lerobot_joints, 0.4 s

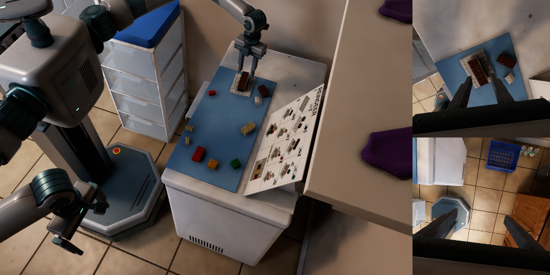R joints 131 78 -112 132 -72 98 -127, 393 -407 1083, 0 0 -100, 0 -100 0, 128. L joints 99 61 -103 91 94 -85 104, 615 461 960, 0 0 -100, 96 -27 0, 50. Torso joints 703. Base. Camera 768 -540 1927, -17 52 -84, 94 34 1
{"right_j1.pos": 130.8, "right_j2.pos": 78.5, "right_j3.pos": -112.0, "right_j4.pos": 131.6, "right_j5.pos": -72.2, "right_j6.pos": 98.3, "right_j7.pos": -127.1, "right_grip.pos": 100, "left_j1.pos": 99.1, "left_j2.pos": 61.0, "left_j3.pos": -103.0, "left_j4.pos": 91.4, "left_j5.pos": 94.1, "left_j6.pos": -84.5, "left_j7.pos": 104.0, "left_grip.pos": 39, "t1.pos": 702.8, "forward.pos": 0.0, "left.pos": 0.0, "turn_left.pos": 0.0}

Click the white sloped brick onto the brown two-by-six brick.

{"right_j1.pos": 130.8, "right_j2.pos": 78.4, "right_j3.pos": -112.0, "right_j4.pos": 131.6, "right_j5.pos": -72.1, "right_j6.pos": 98.3, "right_j7.pos": -127.1, "right_grip.pos": 100, "left_j1.pos": 98.1, "left_j2.pos": 53.3, "left_j3.pos": -102.3, "left_j4.pos": 84.2, "left_j5.pos": 95.4, "left_j6.pos": -84.5, "left_j7.pos": 77.4, "left_grip.pos": 39, "t1.pos": 702.3, "forward.pos": 0.0, "left.pos": 0.0, "turn_left.pos": 0.0}
